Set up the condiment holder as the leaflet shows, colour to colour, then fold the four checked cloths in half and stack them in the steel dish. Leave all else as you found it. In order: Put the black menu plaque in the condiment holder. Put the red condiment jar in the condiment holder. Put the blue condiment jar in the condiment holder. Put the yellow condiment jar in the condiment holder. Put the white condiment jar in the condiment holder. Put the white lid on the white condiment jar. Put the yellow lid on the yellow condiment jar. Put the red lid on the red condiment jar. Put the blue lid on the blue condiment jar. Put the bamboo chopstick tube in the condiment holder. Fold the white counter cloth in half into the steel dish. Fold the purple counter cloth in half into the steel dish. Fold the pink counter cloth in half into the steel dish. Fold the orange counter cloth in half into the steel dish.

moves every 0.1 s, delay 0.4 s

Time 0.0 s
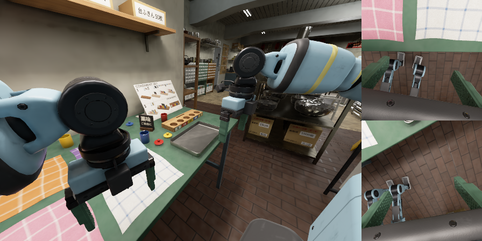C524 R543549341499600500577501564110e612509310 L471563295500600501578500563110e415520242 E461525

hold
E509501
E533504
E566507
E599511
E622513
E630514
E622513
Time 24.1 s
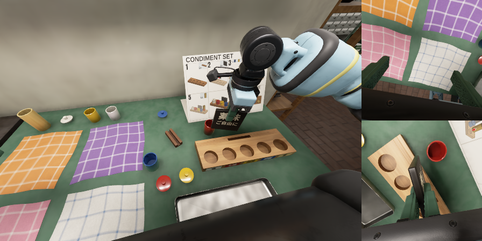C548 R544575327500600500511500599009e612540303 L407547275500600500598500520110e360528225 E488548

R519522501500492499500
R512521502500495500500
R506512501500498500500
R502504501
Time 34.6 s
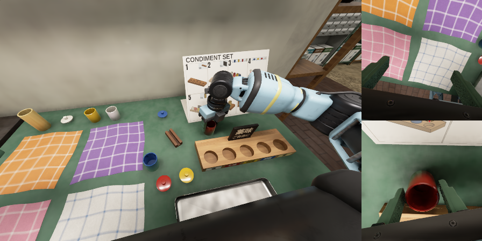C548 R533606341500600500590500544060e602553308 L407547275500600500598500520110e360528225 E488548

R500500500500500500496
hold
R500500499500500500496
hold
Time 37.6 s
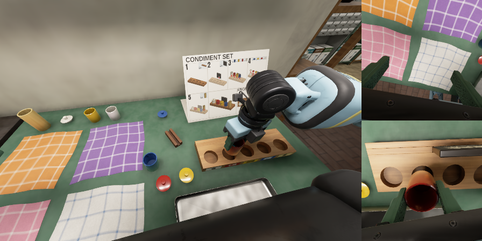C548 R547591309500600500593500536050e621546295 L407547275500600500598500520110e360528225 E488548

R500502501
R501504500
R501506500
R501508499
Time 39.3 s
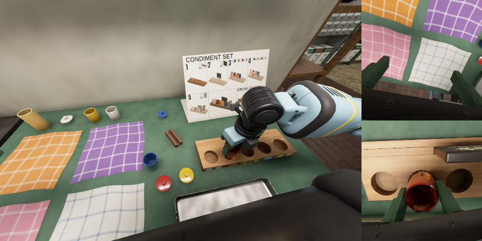C548 R547600309501600500593499536050e622549294 L407547275500600500598500520110e360528225 E488548

hold
hold
R500503499500500500516
hold
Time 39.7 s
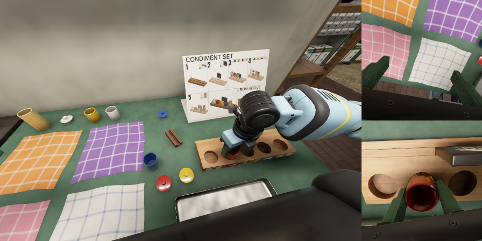C548 R547603309501600500593499536050e622551294 L407547275500600500598500520110e360528225 E488548

hold
hold
hold
hold
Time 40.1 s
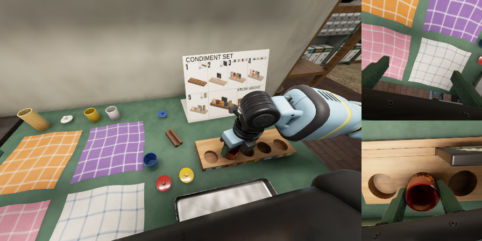C548 R547603309500600500593500536059e622551294 L407547275500600500598500520110e360528225 E488548

R501490501
R501479501500500500503e501488501
R500467500e499483503
R498461500e496482505
R491464499500499500500
R482471498500498500500
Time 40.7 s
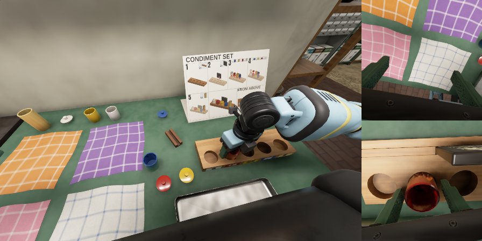C548 R547602309500600500593500536066e622550294 L407547275500600500598500520110e360528225 E488548

R470483497500496500500
R461493496500494500500
R456498495500493500500
R455498494500493500503
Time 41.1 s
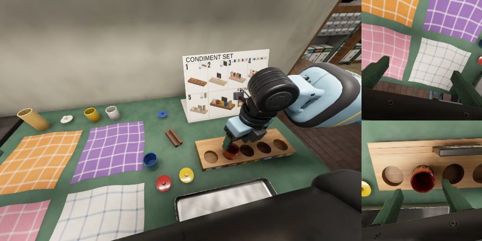C548 R546589309500600500593500536069e620543296 L407547275500600500598500520110e360528225 E488548

R454498494500493500500e453496522
R454499494500494500503e453494518
R454499495500494501500
R455499495500493501500
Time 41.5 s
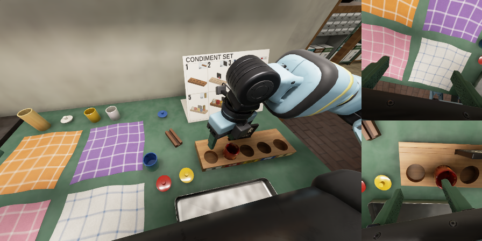C548 R530582307500600500590500544069e605542307 L407547275500600500598500520110e360528225 E488548

R455499494500493500500
R454498494500493500500
R455498494500493501503
R456499495500494501500
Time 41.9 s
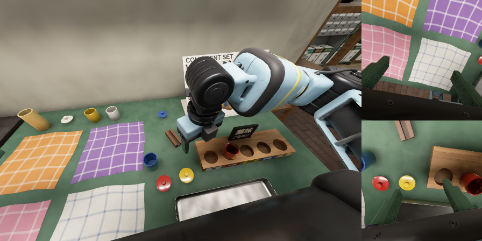C548 R510582305500600500585499552073e585541315 L407547275500600500598500520110e360528225 E488548

R459505495500494500500
R463512495500494500500
R473517495500495501500e477505497
R483517497500497501500
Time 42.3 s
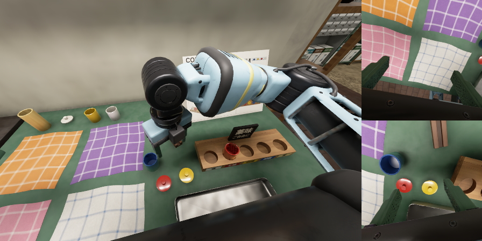C548 R493582303501600500580499560076e564540318 L407547275500600500598500520110e360528225 E488548

R493510499
hold
hold
R500500500
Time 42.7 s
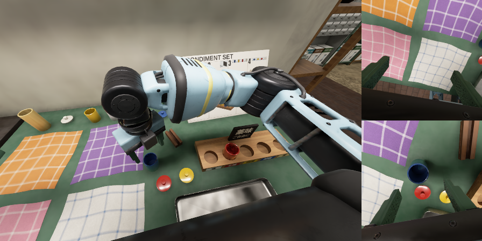C548 R475586301501600500574500567076e549541316 L407547275500600500598500520110e360528225 E488548

R500501500
R500506501
R500512501
R501519502
R501524502500500500496
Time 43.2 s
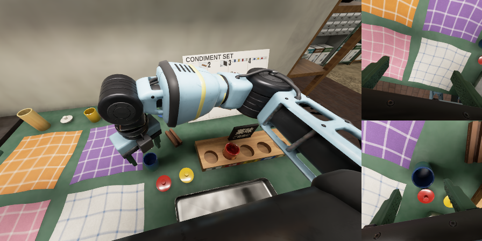C548 R473588300500600500573500568076e547542316 L407546275500600500598500520110e360528225 E488548

R500527502
R500526501
R500522500
R500515500
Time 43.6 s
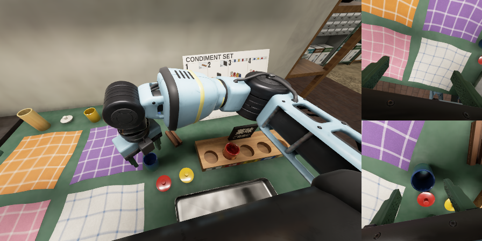C548 R473593301500600500573500568076e548545316 L407546275500600500598500520110e360528225 E488548

R500508500
hold
hold
hold
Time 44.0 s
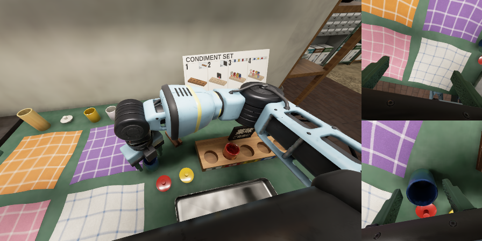C548 R474604301500600500573500568072e548551316 L407546275500600500598500520110e360528225 E488548

R500499500500500500496
hold
R500500500500500500496
hold
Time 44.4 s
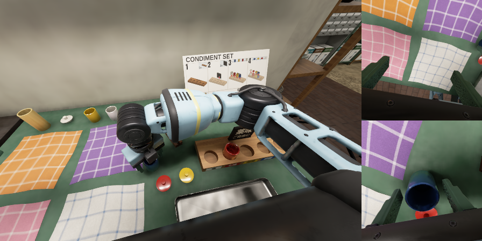C548 R474606301500600500573500568072e548552315 L407546275500600500598500520110e360528225 E488548

R500500500500500500496
hold
R500500500500500500496
hold
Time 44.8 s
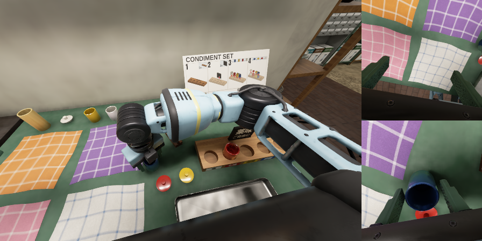C548 R474606301500600500573500568064e548552315 L407546275500600500598500520110e360528225 E488548

R500500500500500500496
hold
R500500500500500500496
hold
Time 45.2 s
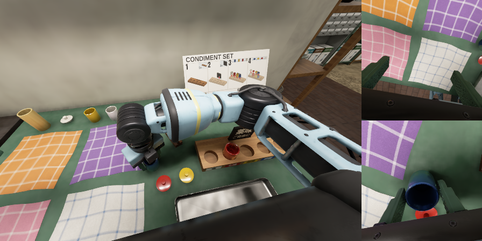C548 R474606301500600500573500568056e548552315 L407546275500600500598500520110e360528225 E488548

R500500500500500500496
hold
hold
hold
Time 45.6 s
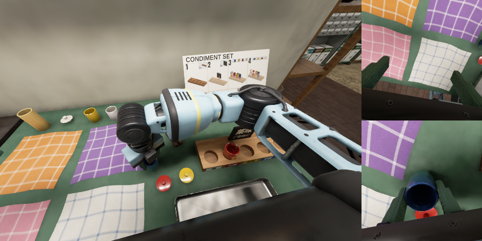C548 R474606301500600500573500568049e548552315 L407546275500600500598500520110e360528225 E488548

R501491500
R503481500
R506469499e505481503
R510463499e507477503
R517466500500501500500
R525475501500503500500
R534484503500505500500
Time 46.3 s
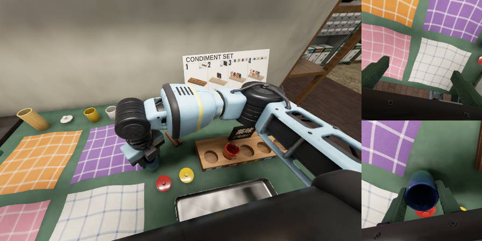C548 R475600301500600500573500568049e549550316 L407546275500600500598500520110e360528225 E488548

R541490504500506500500
R544493504500506500500
R544494504500506499500
R544494504500506499500e545496495
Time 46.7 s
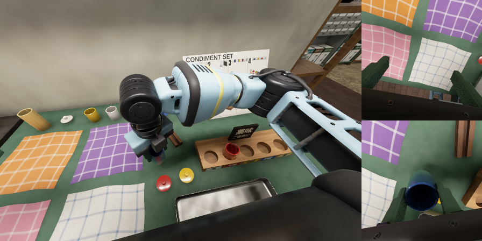C548 R483587301500600500575500566049e555543317 L407547275500600500598500520110e360528225 E488548

R544493504500506499500e544493492
R544493504500506500500
R543494504499506500500
R544495504499506499500
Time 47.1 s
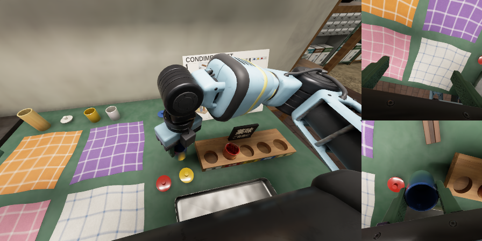C548 R502584303500600501581500559049e573542317 L407547275500600500598500520110e360528225 E488548

R544495505500506499500
R543497507500506500500
R543499508500505500500
R544500508500505499500
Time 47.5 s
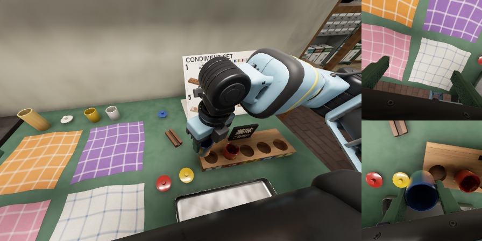C548 R521582304500600500586500551049e593541312 L407547275500600500598500520110e360528225 E488548

R544500509500505499500
R544500509500505499500
R544500509500505499500e534496465
R543499508500505500500
